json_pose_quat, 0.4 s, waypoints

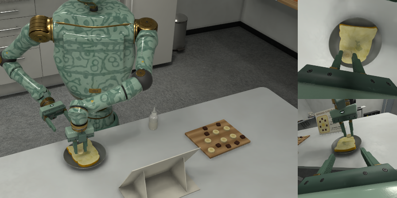R 328 -142 84, 78 55 -31, 58 -82 1, 80. L 478 -55 66, -1 -1 -100, -34 94 -1, 30. Base. Camera 1758 69 1176, -83 10 -55, 9 99 6
{"right": {"position": [0.328, -0.142, 0.084], "rotation": [0.176, -0.769, -0.247, -0.562], "gripper": 0.080}, "left": {"position": [0.478, -0.055, 0.066], "rotation": [0.004, 0.173, -0.985, 0.006], "gripper": 0.030}, "base": [0.000, 0.000, 0.000]}

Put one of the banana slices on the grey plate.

{"left": {"position": [0.488, -0.051, 0.056], "rotation": [0.003, 0.173, -0.985, 0.007], "gripper": 0.029}}
